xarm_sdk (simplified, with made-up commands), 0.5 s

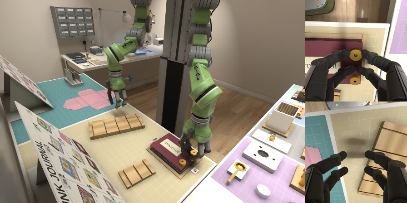R 454 -15 74, 0 0 -100, 22 98 0, 34, tips 18 -25 147, 18 25 147, -18 25 146, -18 -25 147. L 480 432 45, 0 0 -100, 15 99 0, 19, tips 18 17 146, 18 -19 147, -18 -8 144, -18 9 143. Base. Camera 937 581 518, -69 -53 -49, -63 78 5
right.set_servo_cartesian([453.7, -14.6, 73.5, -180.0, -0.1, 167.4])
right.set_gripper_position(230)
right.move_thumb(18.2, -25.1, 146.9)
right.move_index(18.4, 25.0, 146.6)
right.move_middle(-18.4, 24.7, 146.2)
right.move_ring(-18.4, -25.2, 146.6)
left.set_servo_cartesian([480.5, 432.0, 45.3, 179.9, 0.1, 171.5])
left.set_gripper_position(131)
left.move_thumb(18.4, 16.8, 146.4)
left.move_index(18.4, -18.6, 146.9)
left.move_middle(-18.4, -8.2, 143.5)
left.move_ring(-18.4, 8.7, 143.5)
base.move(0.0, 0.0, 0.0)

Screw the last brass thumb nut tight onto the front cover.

right.set_servo_cartesian([453.8, -14.6, 73.5, -180.0, -0.1, 167.4])
right.set_gripper_position(231)
right.move_thumb(18.2, -25.8, 146.8)
right.move_index(18.4, 24.9, 145.9)
right.move_middle(-18.4, 24.8, 146.2)
right.move_ring(-18.4, -24.5, 146.5)
left.set_servo_cartesian([471.5, 418.8, 45.0, 180.1, 0.1, 106.2])
left.set_gripper_position(30)
left.move_thumb(17.9, 10.4, 144.3)
left.move_index(19.4, -7.1, 143.1)
left.move_middle(-18.4, -9.0, 143.6)
left.move_ring(-18.4, 9.0, 143.7)
base.move(0.1, -0.2, 0.0)
